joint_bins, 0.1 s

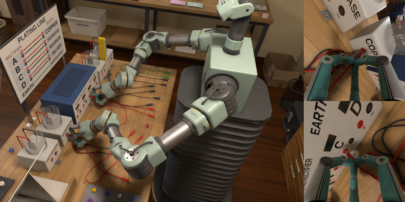R joints 76 14 -103 89 51 -84 -61, 643 -22 884, 72 0 -69, -69 1 -72, 2, tips 0 -8 129, 9 4 132, -9 3 132. L joints 64 46 -86 100 42 -67 -88, 644 257 883, 73 0 -68, 68 0 73, 2, tips 0 7 130, 9 -3 132, -9 -3 132. Torso joints 407. Base. Camera 194 903 1829, 11 -71 -69, -98 -20 6

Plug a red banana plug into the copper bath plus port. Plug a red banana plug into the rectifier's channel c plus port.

128 127 128 123 128 132 124 0 128 128 128 128 128 128 128 128 128 129 127 128 123 129 131 125 0 128 128 128 128 128 128 128 128 128 128 128 128 128
